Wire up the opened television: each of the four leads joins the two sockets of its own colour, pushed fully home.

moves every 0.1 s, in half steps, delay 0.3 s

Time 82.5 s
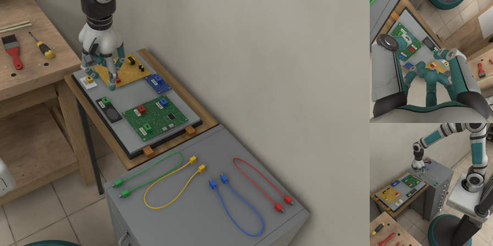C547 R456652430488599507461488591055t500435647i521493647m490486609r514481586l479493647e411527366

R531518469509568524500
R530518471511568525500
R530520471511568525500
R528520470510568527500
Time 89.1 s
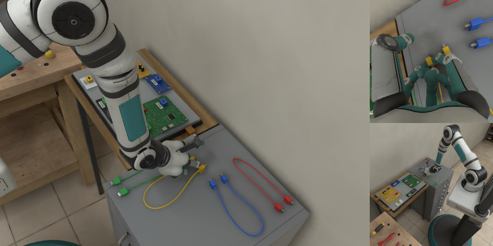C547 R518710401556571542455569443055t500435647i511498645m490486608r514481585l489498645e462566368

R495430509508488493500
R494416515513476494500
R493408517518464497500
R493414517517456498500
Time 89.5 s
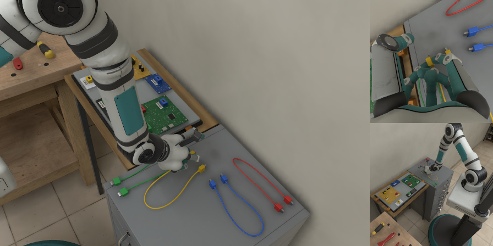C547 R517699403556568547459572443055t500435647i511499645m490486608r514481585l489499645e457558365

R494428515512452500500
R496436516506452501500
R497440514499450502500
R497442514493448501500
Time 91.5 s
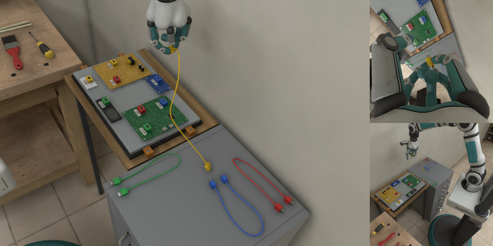C547 R497629439510599508565500424055t500435647i511499645m490486608r514481585l489499645e420531371

R431492592506494501500
R431494592507494499500
R433492593507494499500
R433492593507494499500
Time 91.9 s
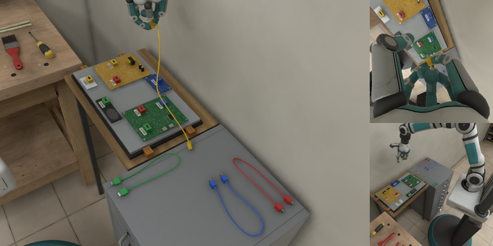C547 R482627461510599513568503427055t500435647i511499645m490486608r514481585l489499645e416532377

R433494593507494499500
R431494592507492499500
R432494590509492500500
R429506584509494500500
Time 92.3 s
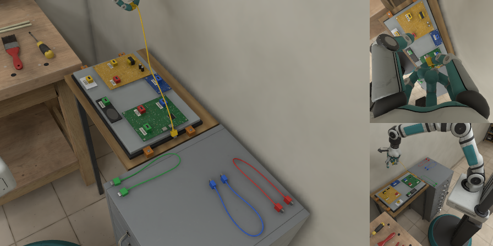C547 R468626482510598517571505430055t500435647i511499645m490486608r514481585l489499645e413535386

R425524575505496503500
R428550546498498503500
R436578512492502507500
R450592474491508508500
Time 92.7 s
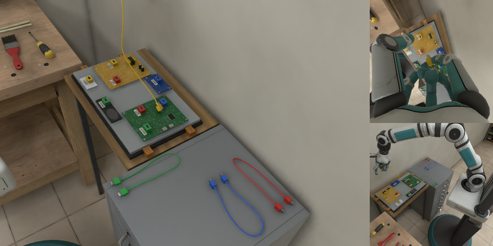C547 R452628502509597522574508434055t500435647i511499645m490486608r514481585l489499645e410541396

R467594449492514507500
R477592436493516505500
R481592432494516506500
R484594431495516504500
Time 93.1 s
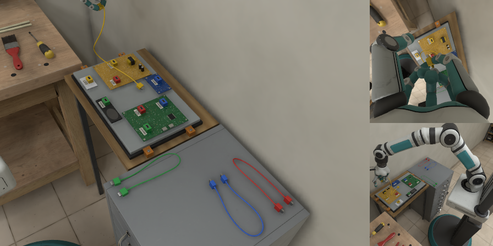C547 R441647499505599515570507429055t500435647i511499645m490486608r514481585l489499645e408544400

R485594434494514503500
R485594438493510505500
R486594444491508504500
R489582455491506504500
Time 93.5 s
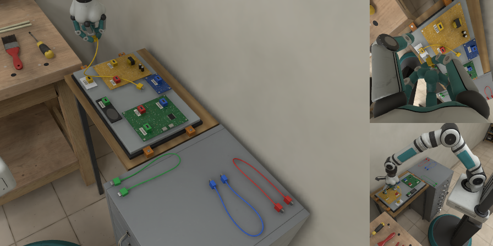C547 R437668485503599510561506421055t500435647i511499645m490486608r514481585l489499645e408545401

R493568468492504502500
R497552482492502502500
R498538492
R499520497
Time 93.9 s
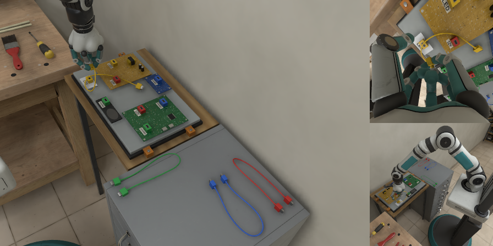C547 R434687475501600503557502418055t500435647i511499645m490486608r514481585l489499645e410551406

R501506498500500500500
hold
hold
hold
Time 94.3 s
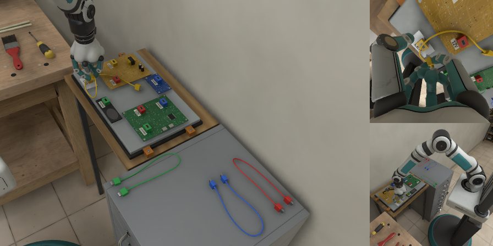C547 R434693474500600500557500418055t500435647i511498645m490486608r514481585l489499645e411554409

hold
hold
R500496496
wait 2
R499506497497498498500
R499514497492496493500
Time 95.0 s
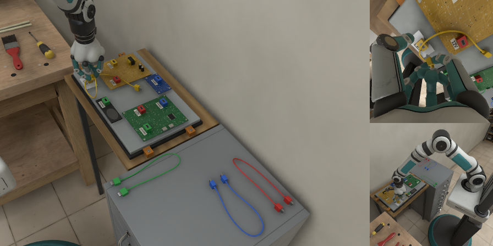C547 R434693474500600500557500418055t500435647i511498645m490486608r514481585l489499645e411554409

R497520498489494491500
R496520500489494491500
R495514504492496493500
R493502508
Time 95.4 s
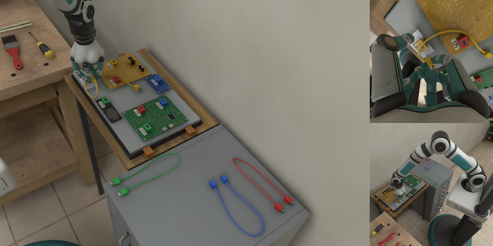C547 R434696474504600495559494419055t500435647i511499645m490486608r514481585l489499645e410557411

R491494508
R490490510
R491490511
R492492509
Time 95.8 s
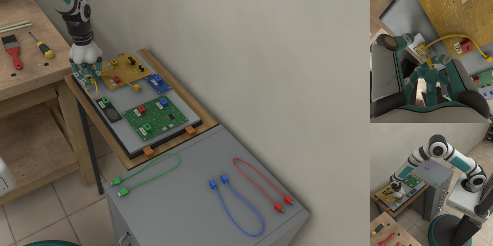C547 R433697476507599492560489421055t500435647i511499645m490486608r514481585l489500644e409560414

R494496506
R497496501
R500492496
R503486495
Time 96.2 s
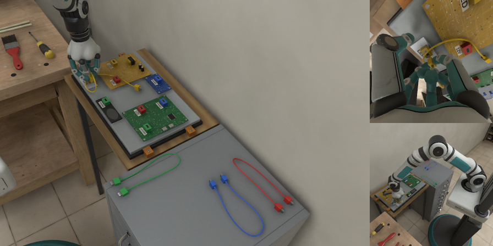C547 R431696478507599492560489421055t500435647i512500645m490486608r514481585l489500644e408560414

R500484500499502497500
R494486506498506496500
R490492513494510494500
R490498517492512491500
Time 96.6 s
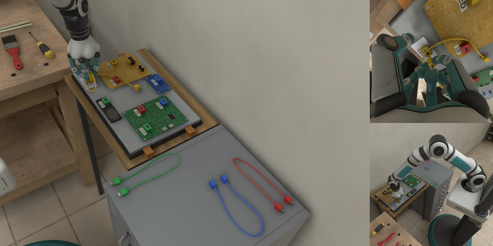C547 R431694478508599492559489420055t500435647i512500645m490486608r514481585l489500644e408559414

R489500515493508492500
R491500508498504496500
R496498502
hold
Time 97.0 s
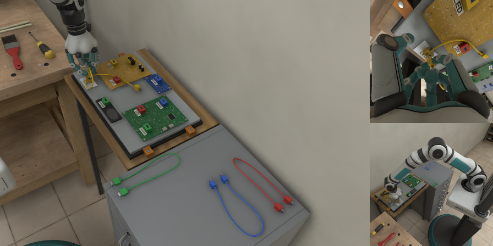C547 R429694482512598486553481417055t500435647i512500645m490486608r514481585l489500644e405563417

hold
hold
hold
hold
R501500498497496498500
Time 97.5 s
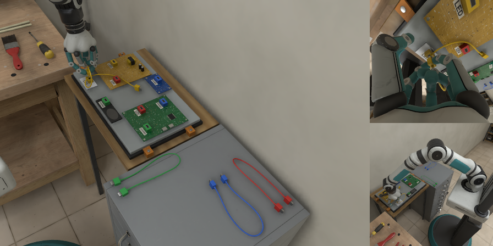C547 R429694482512598486552481417055t500435647i512500645m490486608r514481585l489500644e405563417

R500500500495494497500
R498502499492492498500
R498502499494492499500
R499502495497494498500
R499502493
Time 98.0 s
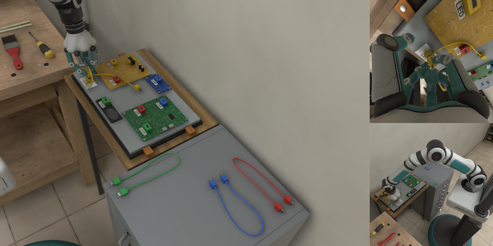C547 R429694483515597482555477420055t500435647i512500645m490486608r514481585l489500644e404565418

R499504493
R501506494
R501508494
R500510496
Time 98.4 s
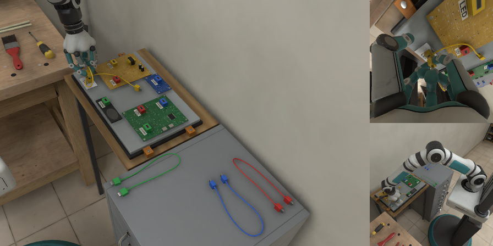C547 R429695482516597481557475422055t500435647i512500645m490486608r514481585l489501644e404566419

R499512497
R499512497
hold
R500510496l515495493
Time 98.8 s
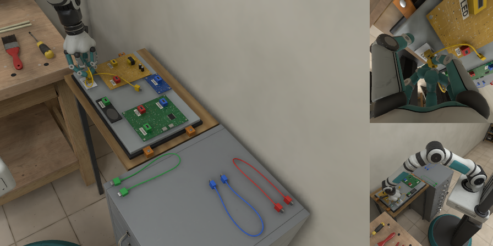C547 R429696482516597481557475422055t500435647i511500644m490486608r514481585l489504642e404566419

hold
hold
hold
Rt500501500l515494493
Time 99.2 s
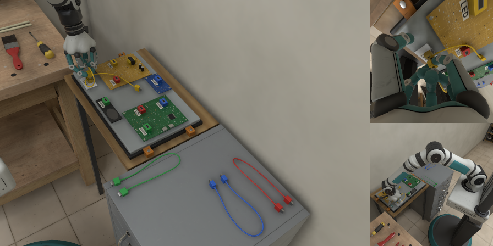C547 R429696482516597481557475422055t500434647i511500644m490486608r514481585l489505642e404567419

hold
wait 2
R500498496
R501490498
R501492498
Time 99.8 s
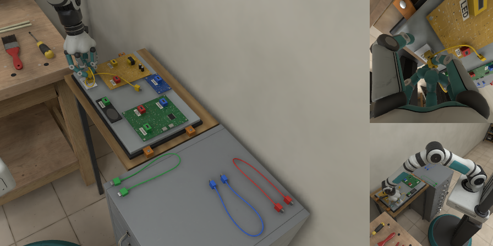C547 R429696482516597481557475422055t500435647i511500644m490486608r514481585l489505642e404567419

hold
R500496496
hold
hold
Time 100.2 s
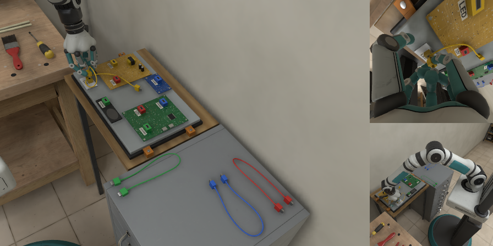C547 R429695482516597481557475422055t500435647i511498645m490486608r514481585l489502643e404566419

hold
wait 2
R499498497501504498500
R498498499504510498500
R498498499505514496500
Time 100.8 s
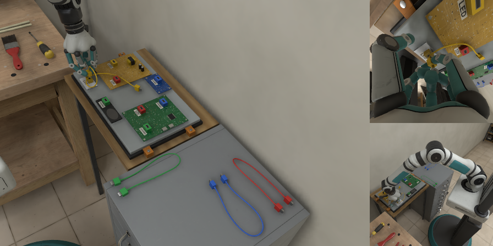C547 R429695482516597481557475421054t500435647i511498645m490486608r514481585l489502644e404566419

R499496497506518494500
R499496497506520494500
R499498497506518494500
R499500497505514496500
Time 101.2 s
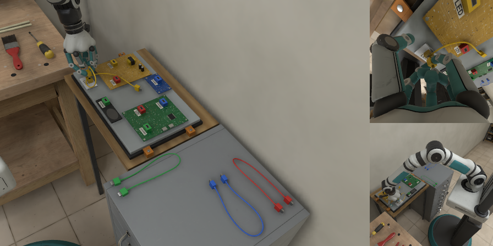C547 R429695482517597482548476416054t500435647i511498645m490486608r514481585l489502644e403565419

R499500497504510498500
R500502496
R499504493
R501508494
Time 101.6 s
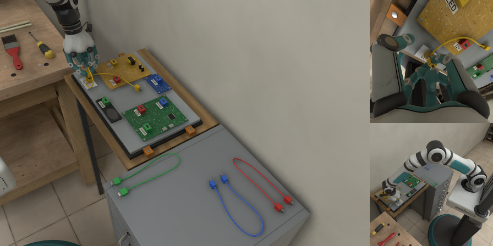C547 R428695482518597484537478410054t500435647i511498645m490486608r514481585l489502643e403565418

R500510496
R502510497
R502512497
hold
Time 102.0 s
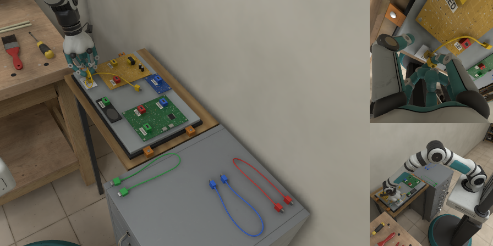C547 R428696482518597484537478410054t500436647i511499645m490486608r514481585l489503643e403565419

hold
hold
hold
hold
